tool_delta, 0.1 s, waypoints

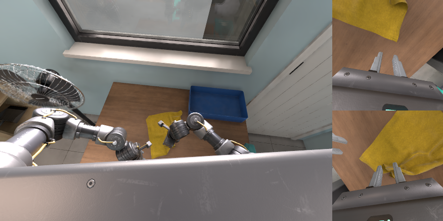R 2 775 225, -28 96 6, 38 6 92, 30. L -135 797 137, 16 98 9, 31 4 -95, 29. Base. Camera 855, 0 88 48, 100 0 0

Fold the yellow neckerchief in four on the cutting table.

R501497500499499504500 L502490497499499507500 B500500500
